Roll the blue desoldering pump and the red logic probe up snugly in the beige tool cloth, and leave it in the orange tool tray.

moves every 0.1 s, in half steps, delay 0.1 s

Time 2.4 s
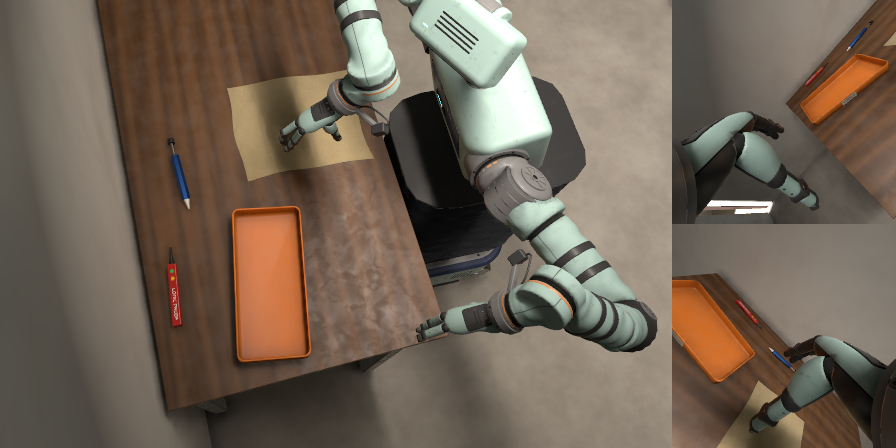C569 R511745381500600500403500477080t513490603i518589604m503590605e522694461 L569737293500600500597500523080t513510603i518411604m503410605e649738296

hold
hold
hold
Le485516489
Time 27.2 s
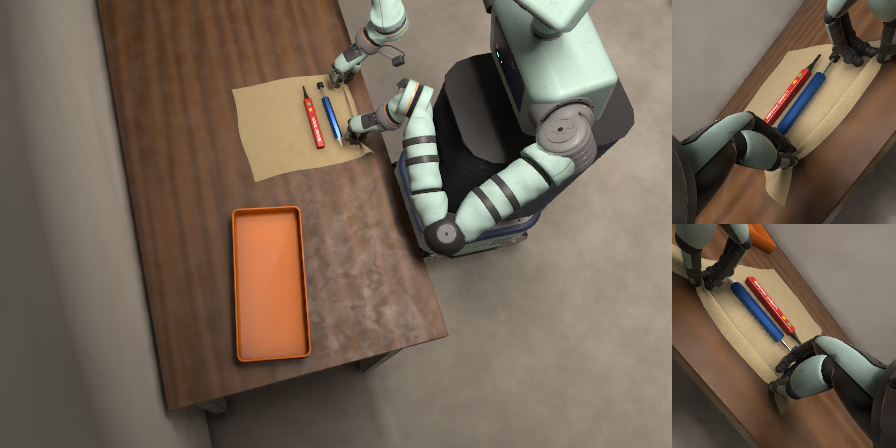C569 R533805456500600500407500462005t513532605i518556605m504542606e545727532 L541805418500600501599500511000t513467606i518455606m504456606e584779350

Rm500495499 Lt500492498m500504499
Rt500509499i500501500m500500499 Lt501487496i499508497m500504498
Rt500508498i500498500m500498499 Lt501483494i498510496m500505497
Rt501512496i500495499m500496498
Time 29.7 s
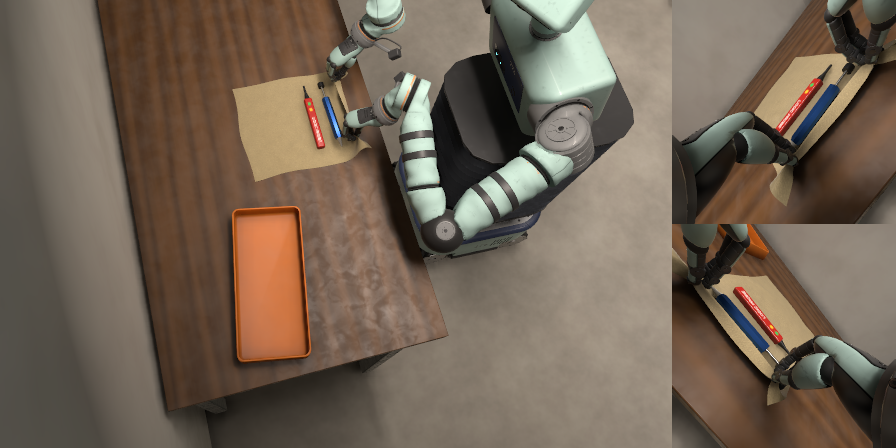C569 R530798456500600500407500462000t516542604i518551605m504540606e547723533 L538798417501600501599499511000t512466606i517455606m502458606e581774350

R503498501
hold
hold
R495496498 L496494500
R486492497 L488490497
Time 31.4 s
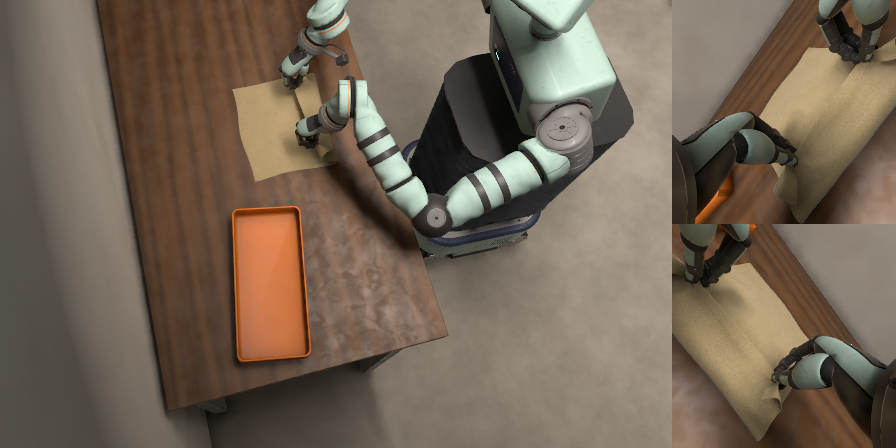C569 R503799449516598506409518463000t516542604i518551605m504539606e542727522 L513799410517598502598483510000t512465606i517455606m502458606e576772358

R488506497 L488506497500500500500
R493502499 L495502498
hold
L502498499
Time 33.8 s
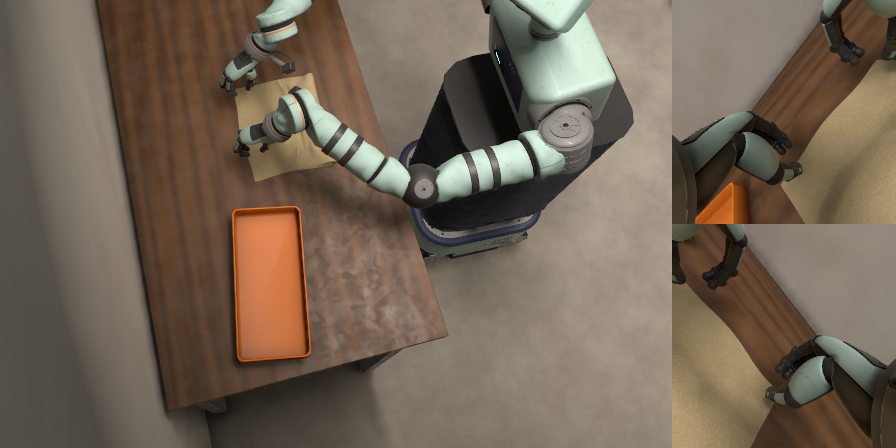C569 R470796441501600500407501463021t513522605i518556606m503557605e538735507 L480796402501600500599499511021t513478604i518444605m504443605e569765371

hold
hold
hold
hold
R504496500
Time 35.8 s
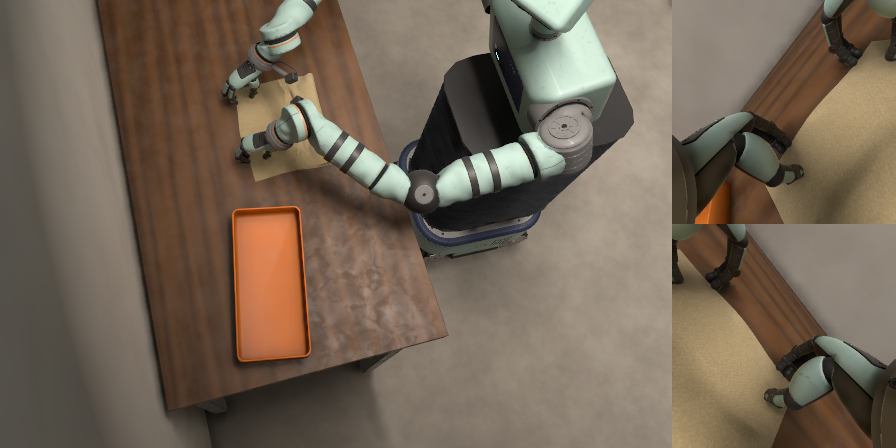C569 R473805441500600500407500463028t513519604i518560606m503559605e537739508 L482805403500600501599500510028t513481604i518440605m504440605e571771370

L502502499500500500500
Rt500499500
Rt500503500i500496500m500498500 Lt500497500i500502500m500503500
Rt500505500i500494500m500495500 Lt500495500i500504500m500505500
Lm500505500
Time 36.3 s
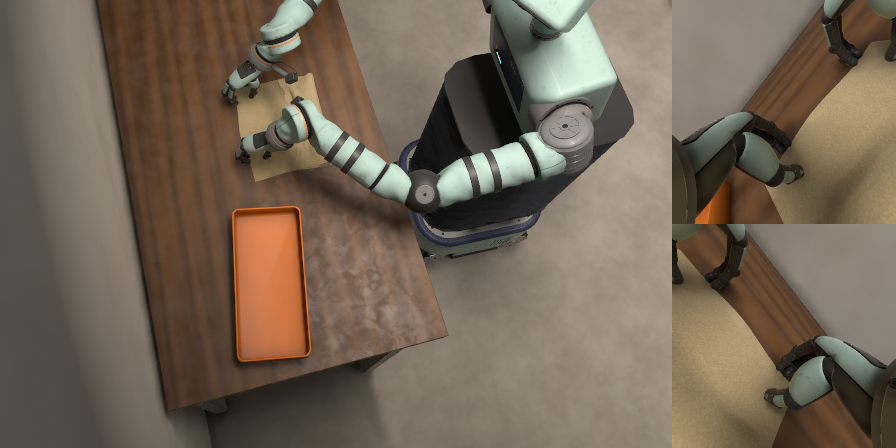C569 R473805441500600500407500463024t512521605i518557606m503558605e537739508 L482805403500600501599500510025t513479604i518441605m504443605e571771370

Rt500505500i500494500m500495500 Lt500495500i500504500m500505500
Rt500505500i500494500m500495500 Lt500496500i500504500m500505500
Ri500494500m500495500 Lt500496500i500504500m500505500
Rt500505500i500493499m500495500 Lt500495500i500505500m500505500
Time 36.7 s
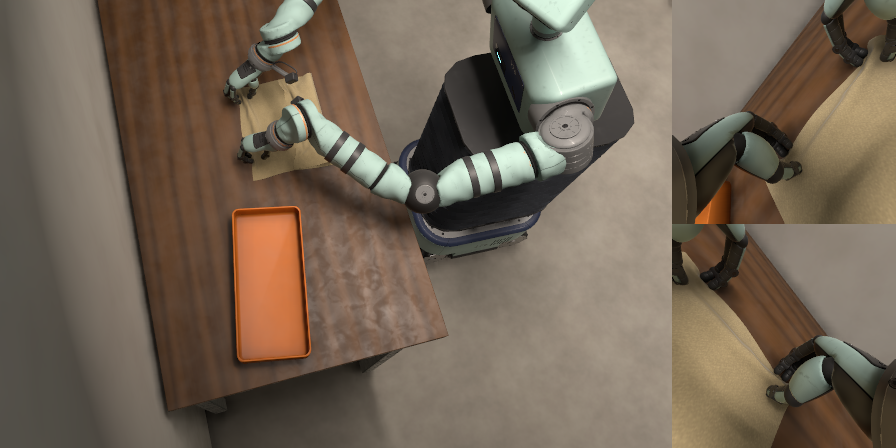C569 R473805441500600500407500463013t512525605i518551606m503552605e537739508 L482805403500600501599500510016t513476605i518445605m504448606e571771370

Rt500505500i500493499m500495500 Lt500495500i500505500m500506500
R503502501t500505500i500493500m500495500 Lt500495500i500505500m500506500
Rt500506500m500495500 Lt500494500i500505500m500506500
Rt500506500i500494499m500495500 L502502499t500494500i500505500m500506500
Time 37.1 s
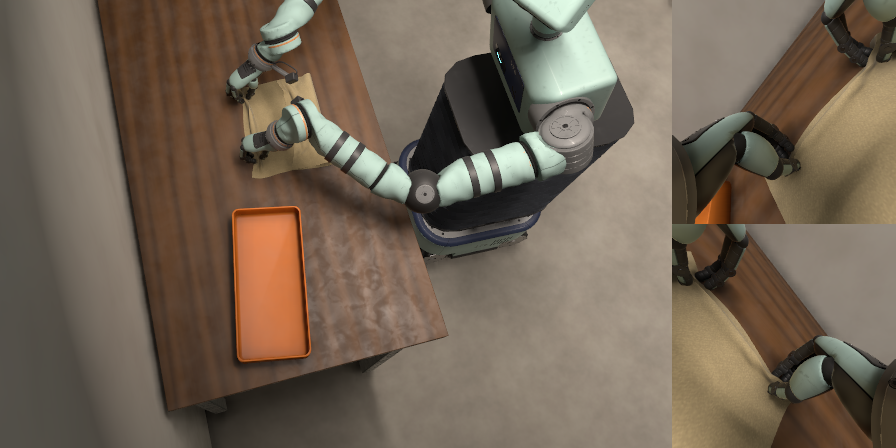C569 R473805441500600500407500463003t512529605i518544606m503546605e537739508 L482805403500600501599500510006t513471605i518451605m504455606e571771370

Rt500507499i500494498m500495500 Lt500494500i500505500m500506500
Rt500508499m500495500 Lt500493499i500506500m500506499
Rt500503499m500494500 Lt500492499i500506499
Rt501508498i499496499m500499499 Lt500496499i500507499
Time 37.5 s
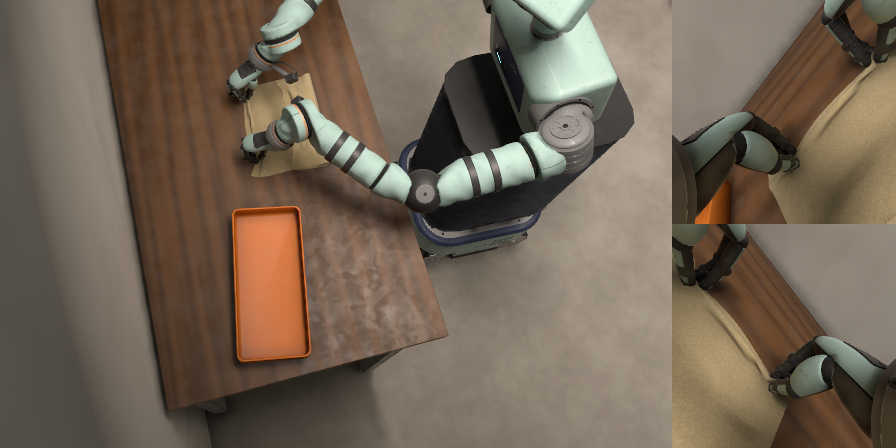C569 R473805441500600500407500463000t512531606i519542605m503542606e537739508 L482805403500600501599500510000t513469606i518456606m503459606e571771370

Rt501512496i498492497m501497498 Lt500494498i500503499m500502499
Rt501515495i498491496m501497497 Lt500490497i499504499m500504498
Lt501485495i499507497m501505497
hold
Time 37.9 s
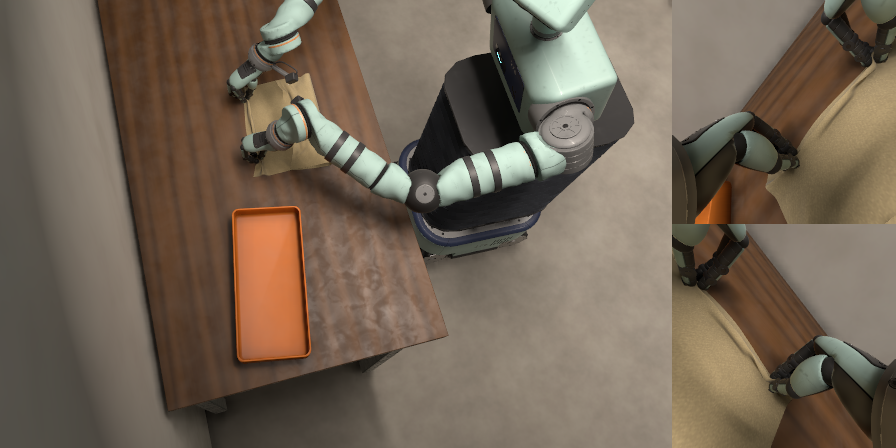C569 R473805441500600500407500463000t512531605i519542605m504542605e537739508 L482805403500600501599500510000t513468606i518458606m503460606e571771370

Lm501505497
L502502499
R503498501 L502498499
R505492502 L504494500
R508484503 L509484501
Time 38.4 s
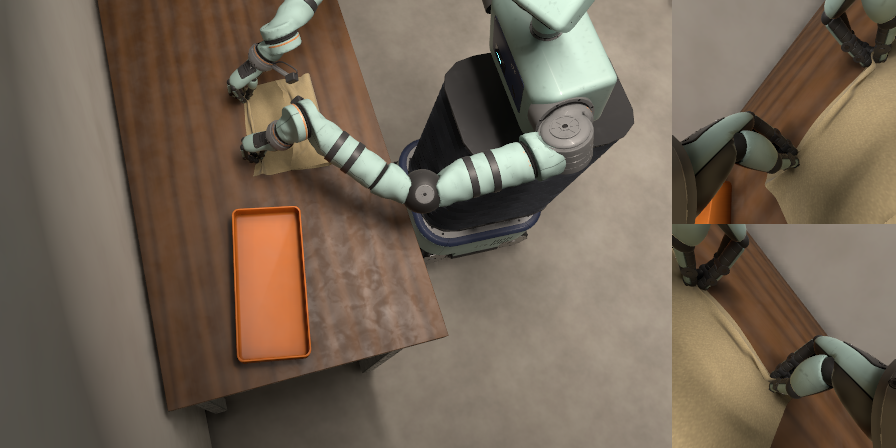C569 R473805442500600500407500463000t512532605i519542605m504542605e537739508 L482805403500600501599500510000t513468606i519458605m504460606e571771370

R511474504 L513474501
R514470503 L513470501
R514472503 L512472502
R510480502 L510480502
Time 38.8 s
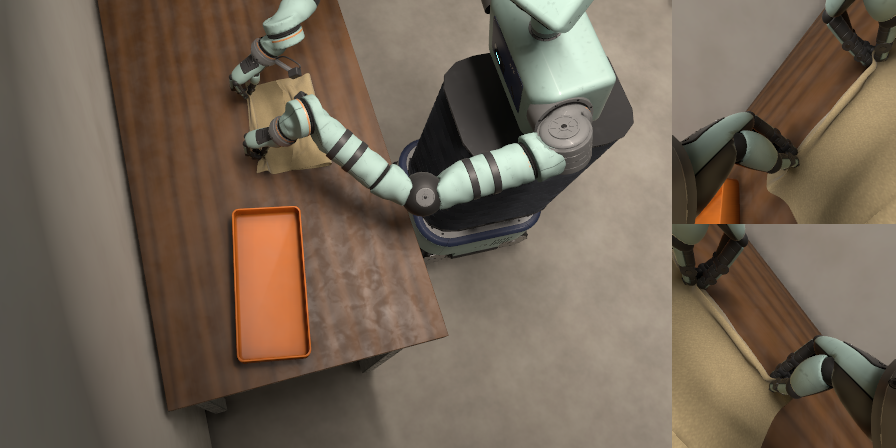C569 R475799442499600500407500463000t512532605i519542605m504542605e538735511 L484799403500600501599500511000t513468605i519458605m504460606e571770368

R505486502 L507486501
L504492500
hold
hold
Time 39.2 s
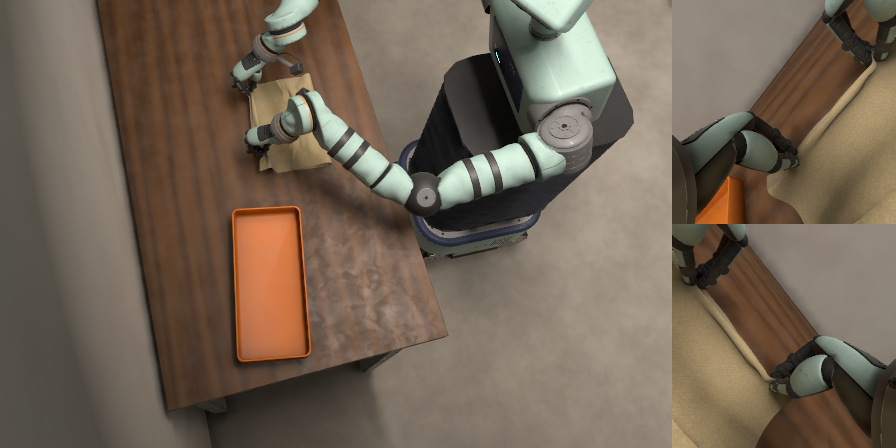C569 R475798442500600500407500463000t512532605i519542605m504542605e538734511 L485798403500600501599500510000t513468605i519458605m504460606e571769368

hold
R513492501 L513492501
R524486505 L526486504
R539476509 L540476507
R553468512 L553470512
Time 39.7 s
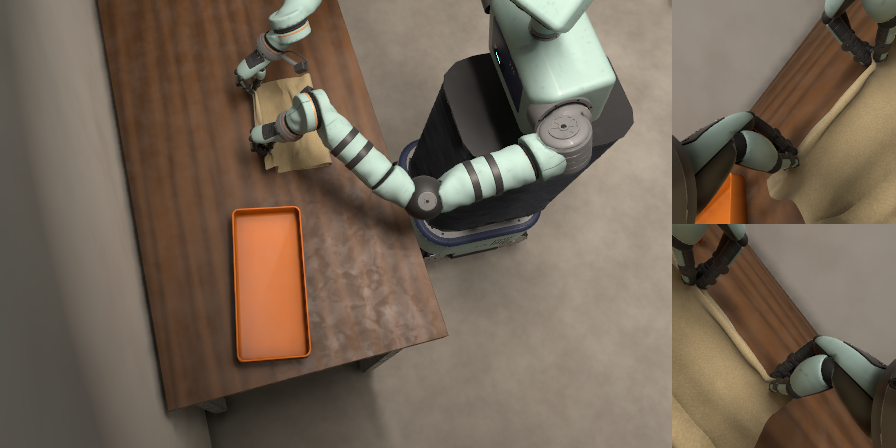C569 R480795444499600500407499463000t512532605i519542605m504542605e539731515 L489795404500600500599500510000t513468605i519458605m504460606e572770365

R562468513 L563468514e511500474
R567470515 L567470515
R572478517 L572476515
R577486517 L576486515
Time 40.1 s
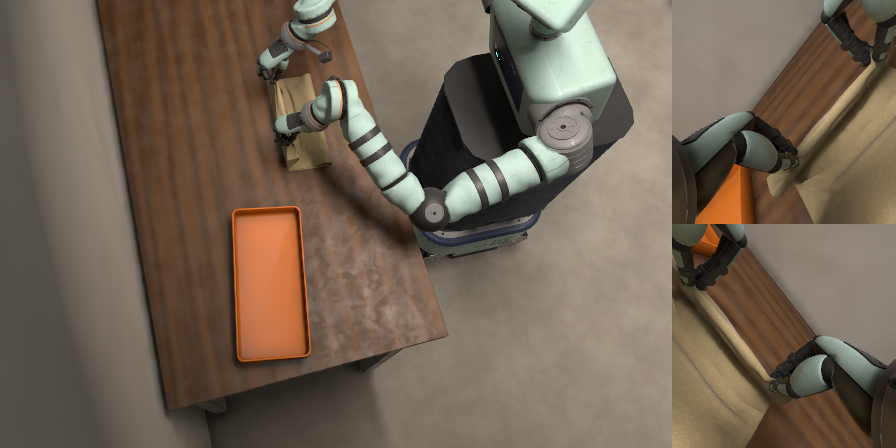C569 R494790447499600500407499463000t512532605i519542605m504542605e543724523 L504790408499600501599501511000t513468605i519458605m504460606e575771358

R574496516 L577496517
R572506517 L574504516
R569516514e509494516 L568516517e507504491
R562524513 L563524514e512518488
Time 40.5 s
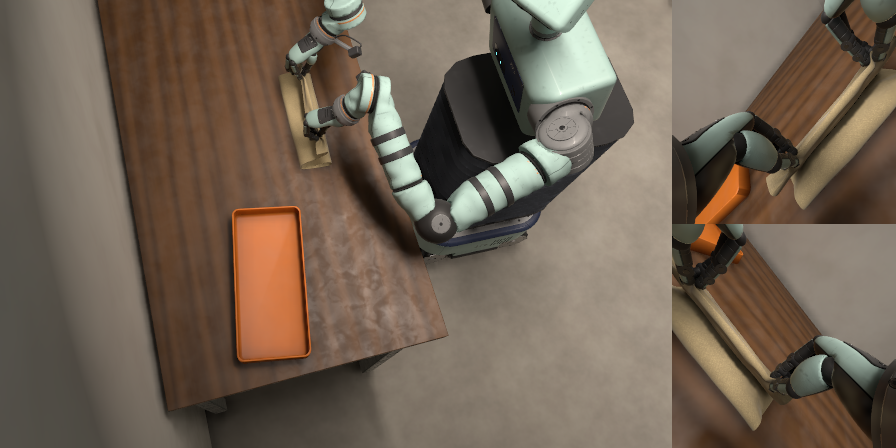C569 R509791451499600500407499463000t512532605i519542605m504542605e546721529 L519791412499600501599501511000t513468605i519458605m504460606e579772353

R553528512 L555528511
R546528511 L545528509
R536528508 L536528508
R528526505 L531526506
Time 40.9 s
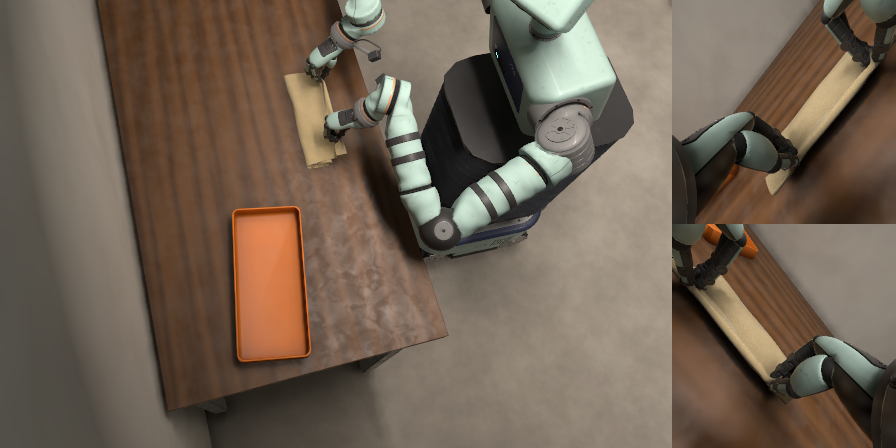C569 R519798453499600500407499463000t512532605i519542605m504542605e546723531 L529798414499600501599501511000t513468605i519458605m504460606e581777351

R524524505 L527526506
R522522506 L521522504
R517516504 L517514504
R512510502 L512508503
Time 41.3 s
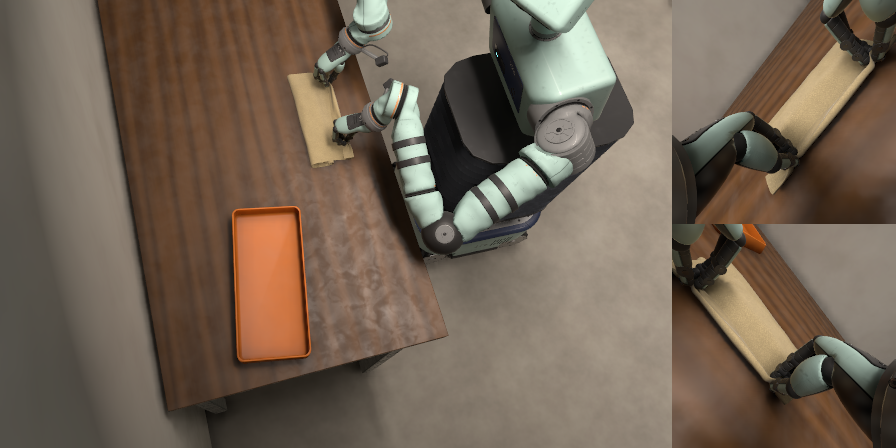C569 R523803454500600500407500463000t512532605i519542605m504542605e545726531 L533803415500600501599500511000t513468605i519458605m504460606e583780351

R507502501 L507504501
hold
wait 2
Rt501512496i498493497m500498498 Lt500488496i498505498m500503498
Rt501503498i499501500m500505500 L503494501t500497498i499497500m500495500
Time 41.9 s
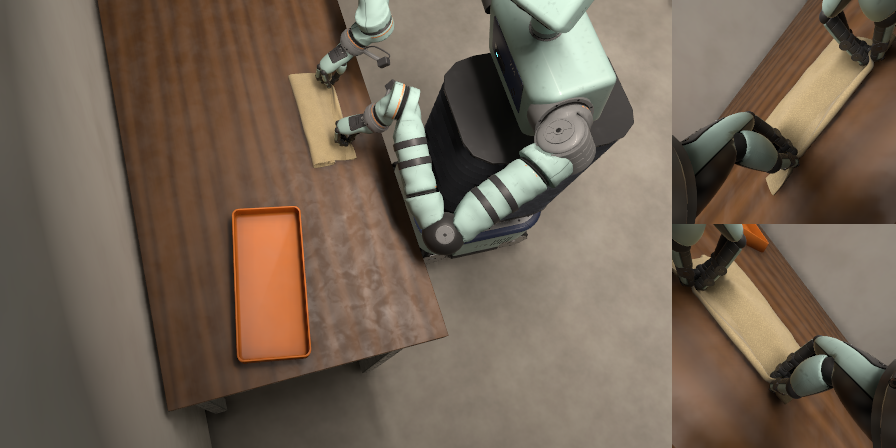C569 R524804454500600500407500463000t512532605i519542605m504542605e545726530 L534804416500600501599500510000t513468605i518458605m504460606e584781351

Rt500493499i499511500m500513500 Lt500507499i499486501m500486500
R503496501t501489499i500514500m500513500 Lt500511499i500486501
Rt501488500i500516500m500512500 Lt500512500i500487500m500489500
Rt500493500i500508500m500506500 Lt500507500i500495499m500493500
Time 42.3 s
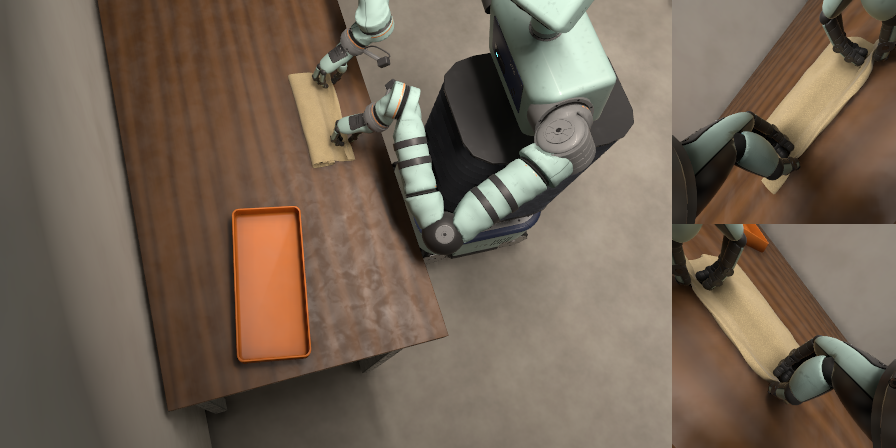C569 R524803455500600500407500463018t513524604i518555606m504555605e545726531 L534803416500600501599500511017t513476604i518444606m504447606e584781351

Rm500502500
hold
Ri500499500
hold
R502494499t500501500 L504496498
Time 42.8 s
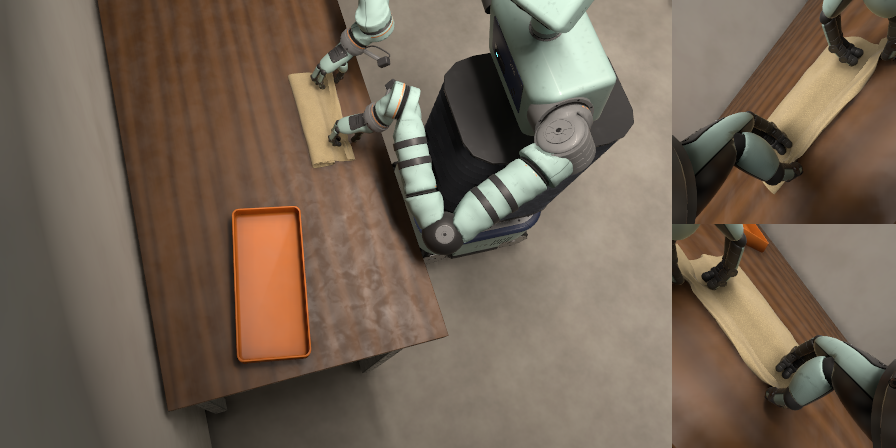C569 R524803455500600500407500463023t513521604i518557605m504557605e545726531 L534803416500600501599500511023t513478604i518443605m504443606e584781351

R504490500 L504492500
R504482500 L504484500
R504474500 L505476502
R501468497497500499500 L503470501
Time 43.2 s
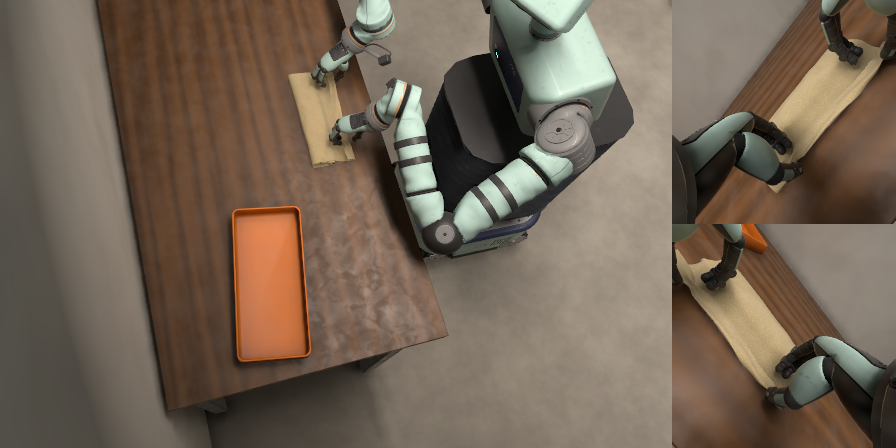C569 R525800455500600500407500463022t513522604i518557606m504557605e546724531 L534801416500600501599500511023t513478604i518443605m504443606e583779351

R495468493494502501500 L496466502503498503500
R488476488487504501500 L485470504509496505500
R478486479480506500500 L473480507516494506500
R471490473476506499500 L465488510522492510500
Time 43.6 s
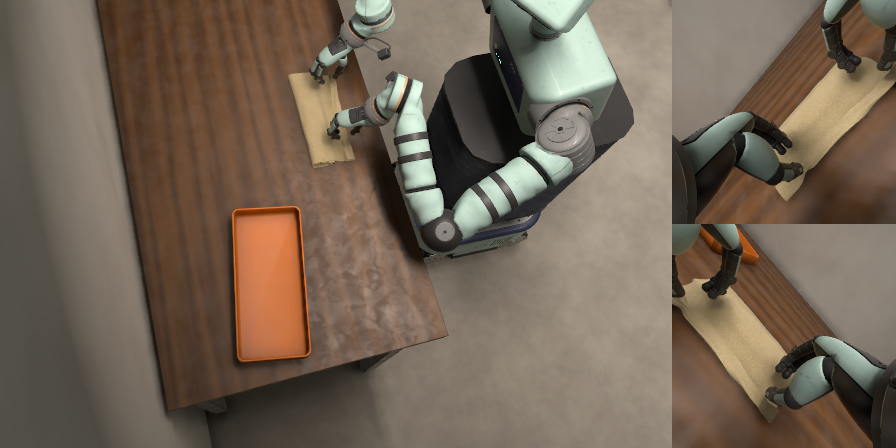C569 R521795451500600491406497466022t513522604i518557605m504557605e547724533 L531795417497600507599502513023t513478604i518443605m504443606e582777351

R468494472474508500500 L459494511524492511500
R469496474474508500500 L456494510523492514500
R471496473474508500500 L459494511523490514500
R477496477478508501500 L467496510520492511500
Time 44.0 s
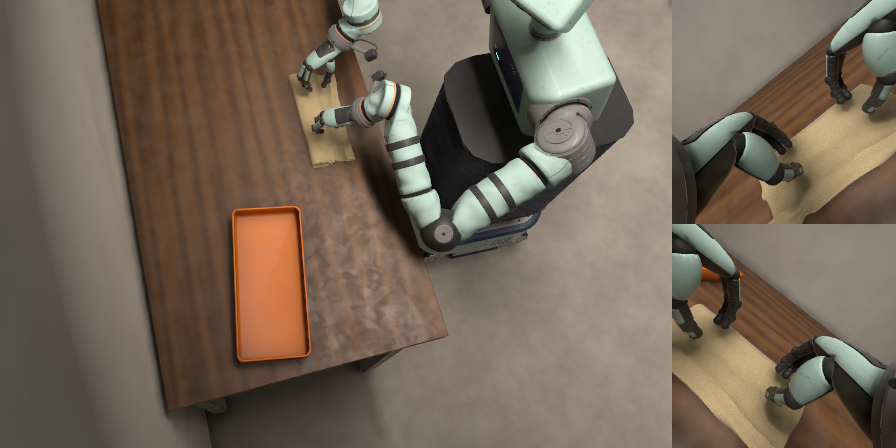C569 R514795444500596472404492472022t513522604i518557605m504557605e545730534 L521794420487596524597508521023t513478604i518443605m504443606e583782353

R485496485485504500500 L479498507514496507500
R492496491490502502500 L489496505509498505500
hold
hold
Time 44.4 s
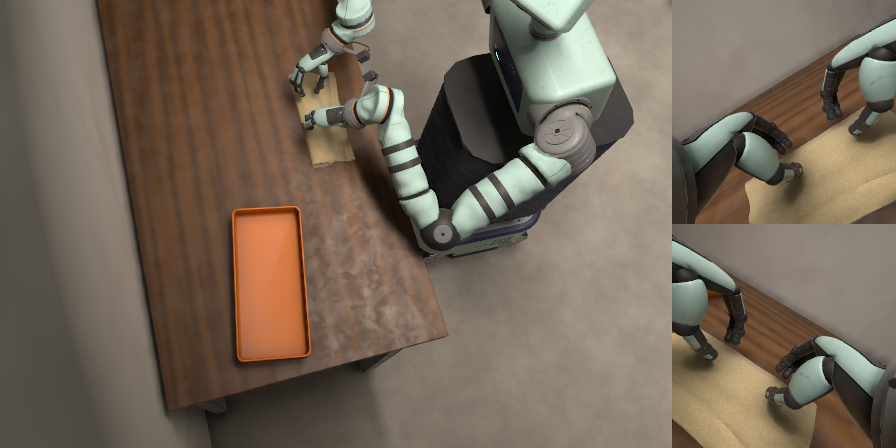C569 R512795442499593464404489475022t513522604i518557606m504557605e545733534 L517794421483594530597510524023t513478604i518443605m504443606e584784354

hold
R501498497t500494500i500506500m500506500 L501500497t500505500i500495500m500495500
R501502491t500488500i500511500m500511500 L499502494t500511500i500489500m500489500
R500506485t500483500i500516500m500515500 L500506489t500516500i500484500m500486500
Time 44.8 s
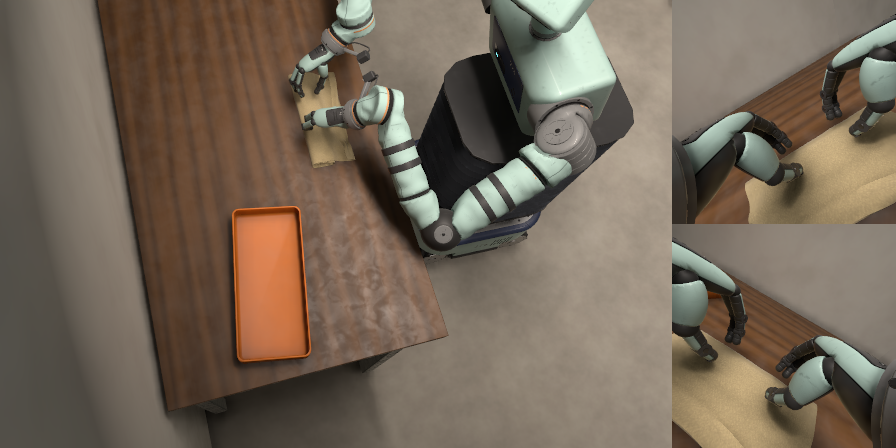C569 R512795441499593464404489475031t513517604i518562606m504562605e544733533 L517795420483594530597510524031t513482604i518439605m504439606e584785354

R501508482t500482500i500518500m500517500 L498510486501498502500t500518500i500482500m500484500
R501510482500502500500t500486500i500514500m500514500 L498512486t500515500i500486500m500486500
R500512485 L500514489
R500514489 L501516493
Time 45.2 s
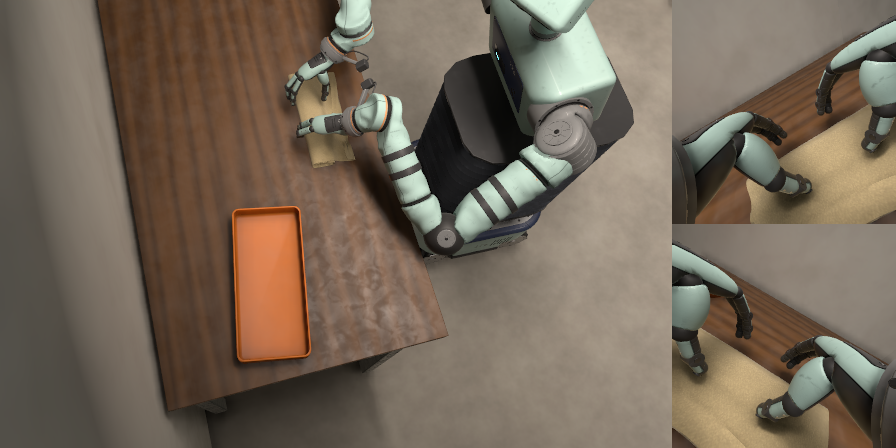C569 R511798437499593465403490476067t512500604i518580606m504579605e542735529 L516798418482593531596511525067t513501605i518420605m503421606e586787352

R502516495 L501516497
R502518499 L502516499
R503516501 L503516501
R503512501 L503512501
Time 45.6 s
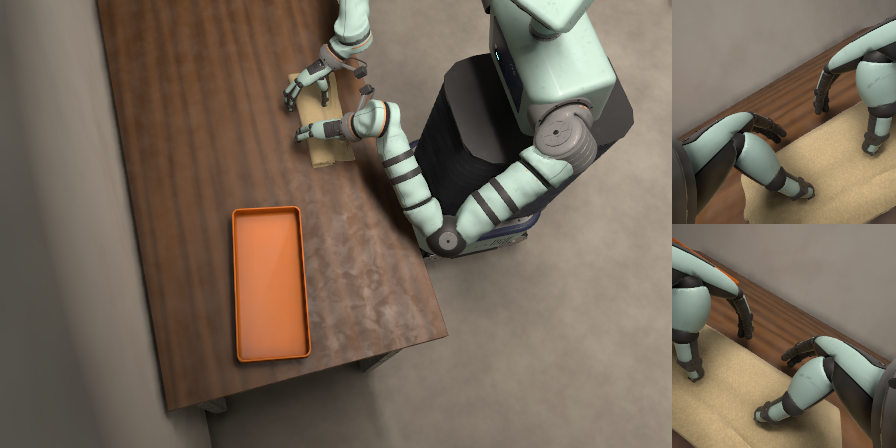C569 R511802437498593464403489476069t512498604i518580606m504580605e541738528 L516803417482593531596511525070t513502605i518420605m503420606e588789352

R502508499 L503506501
hold
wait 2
Rt500506500i500496500m500494500 Lt500495500i500505500m500505500
Rt500512500i500490500m500489500 Lt500489500i500511500m500510500
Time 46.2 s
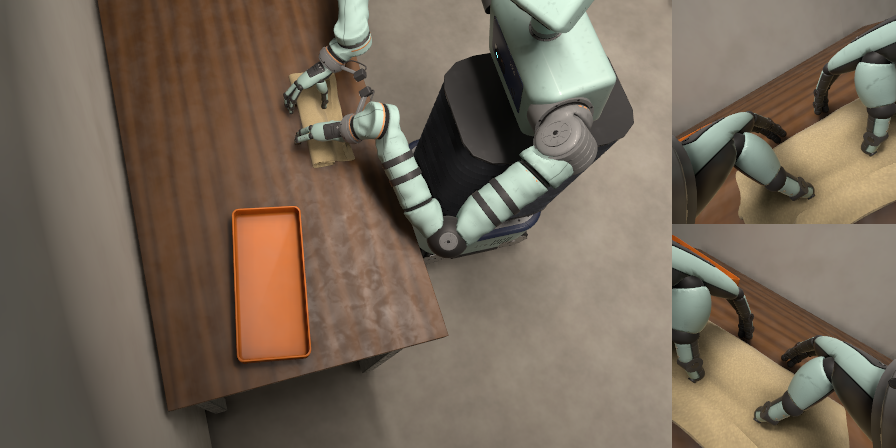C569 R511804436498593464403489476069t512498604i518580606m504580605e541739528 L516804417482593531596511525070t513502605i518420605m503420606e588789352

Rt500512500i500490500m500488500 Lt500488500i500512500m500511500
Rt500512500i500490500m500488500 Lt500489500i500511500m500512500
Rt500511500i500490500m500488500 Lt500489500i500512500m500512500
Rt500511500i500489500m500488500 Lt500490500i500512500m500513500
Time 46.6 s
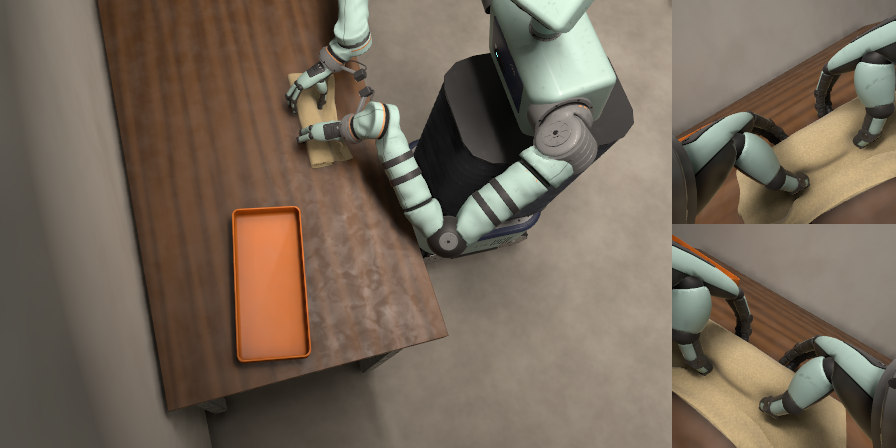C569 R511804436498593464403489476044t513511605i518569606m504567605e541739528 L516804417482593531596511525044t513490605i518433605m504433606e588789352

Rt500510500i500488500m500488500 Lt500490500i500512500m500513500
Rt500502499i500497499m500498499 Lt500502499i500507499m500507499
Rt501510498i500491498m500495498 Lt499500499i500504499m500503499
Rt501516496i499488496m500493497 L502496499t500494499i500506499m500504499
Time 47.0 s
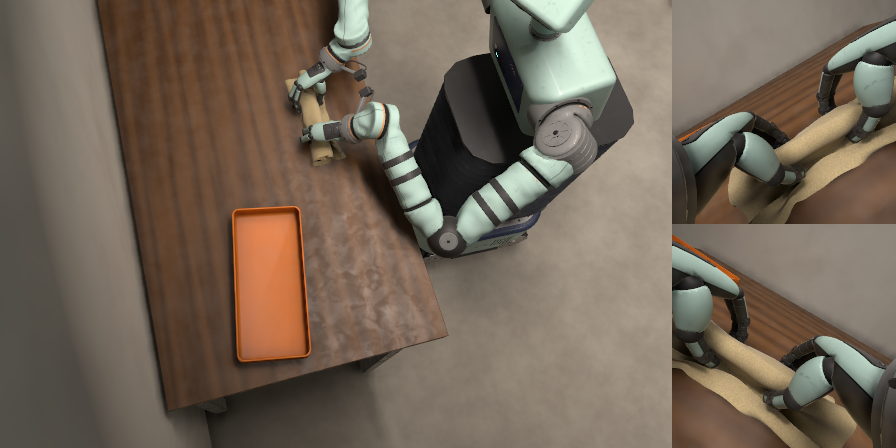C569 R511804436498593464403489476030t512517605i518559606m504559606e541739528 L516804417482593531596511525027t513484605i518444605m504445606e588789352

R503496501t501518496i499487497 Lt501485497i500510498m500506498
Rt501514497 Lt501481496i499512497m500507498
Rm500496499 Lm500506498
Rt501511497i500492498m500495499 Lt501487497i499509497
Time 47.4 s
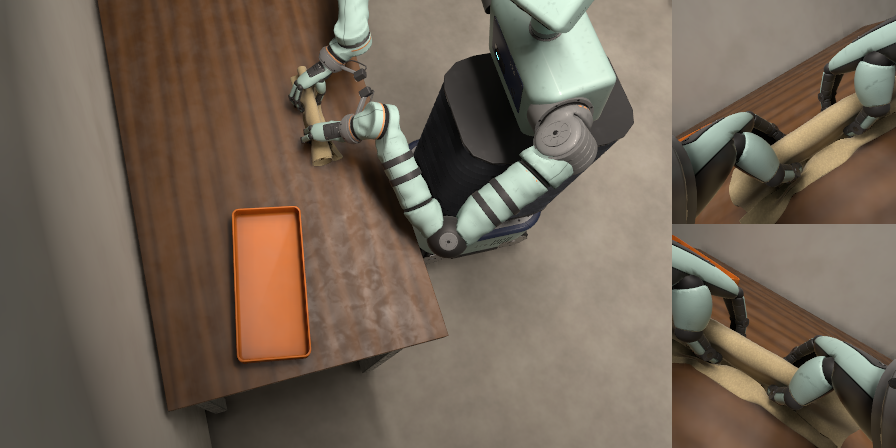C569 R511804437498593464403489476017t513524603i517553604m504554604e541739528 L516804417482593531596511525016t513478603i517448605m503449605e588789352

Rt501512497i500491498
Rm500495499 Lt501487497i500510497m500506498
R502494499i500491497m500494498 L503494501t501486496
R502490499t501514496i500490497e499492494 L503490501i500511497
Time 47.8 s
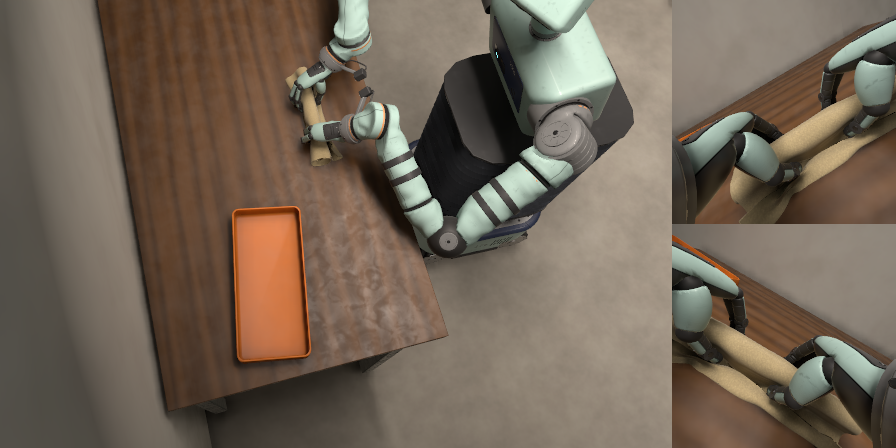C569 R511804437498593464403489476016t513524604i517553605m504554605e541739528 L516804417482593531596511525016t513478604i517449605m503449605e588789352

R503482501m500494498 L503482501t501485496m501507498
R503474501 L502474499
R503496501m500493498 L502496499t501487497
Rm500493498 Lt501484496i500511496m500508497
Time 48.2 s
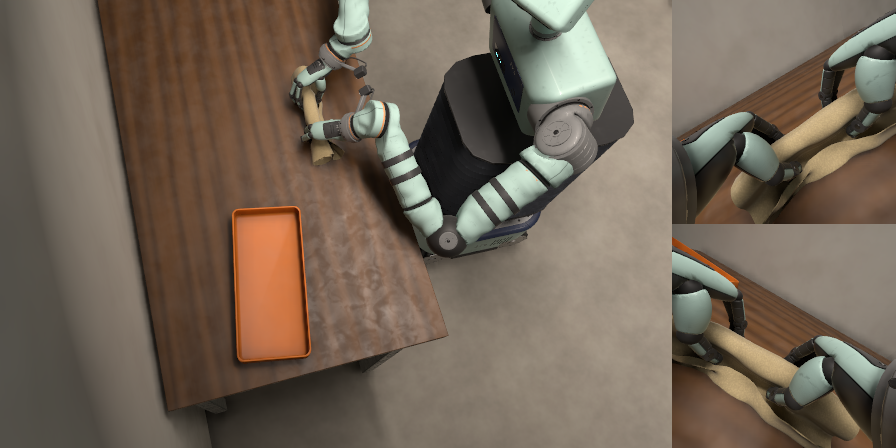C569 R511800437499593464403490476013t512525604i518549604m503552605e542737528 L516802417482593530596511525015t513477604i517450605m504450605e588788352

R500504500t501510498i500496499m500495499 Lt501485496
Rt500504499i500499500m500496499 Lm500507497
hold
Rt500505499 Lt500486496i499509497m500506498
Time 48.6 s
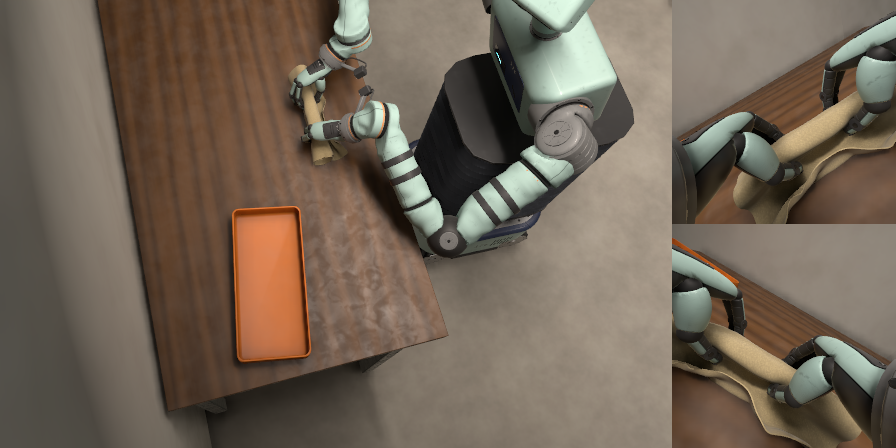C569 R511802437498593464403489476013t513525604i518549604m503553606e541737528 L516802417482593531596511525014t514478604i518451605m504451605e588788352

Rt500506499i499497500 Lt499492499i499505499m500504499
Rt500508498i499496499m501494498 Lt498500500i500499501m500502500
Lt499499500
L502500499
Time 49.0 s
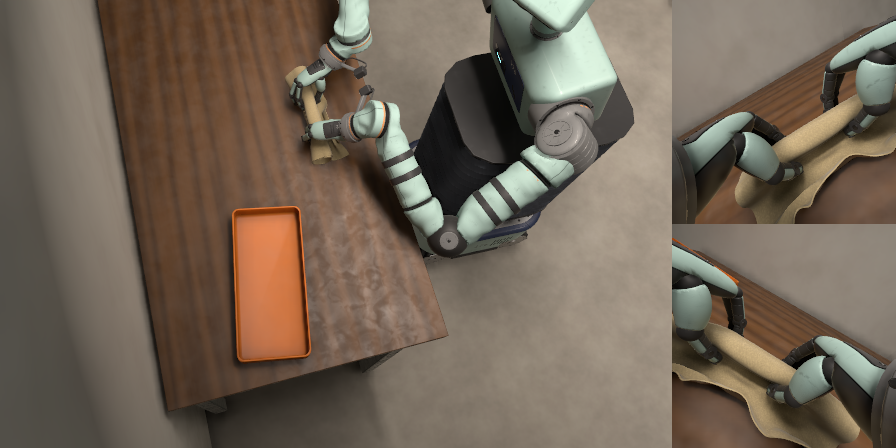C569 R511802437498593464403489476013t513525604i517549605m503553606e541737528 L516802417482593531596511525015t513479605i518452605m503451606e588788352

Rt500506499i500497499
Rm500495498
Lm500503499
Rt500506499
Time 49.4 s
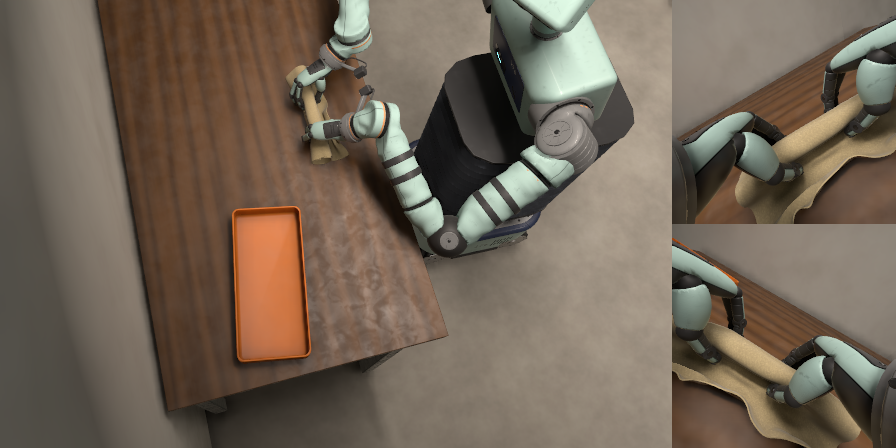C569 R511802437498593464403489476014t513525604i517549605m504553606e541737528 L516802417482593531596511525015t513479605i518452605m504451606e588788352

Rt500505499i500498500
R502498499t500504499 L502498499
R502496499i500499500m500496499 L503496501
R500492500t499501500i500501500 L503490501
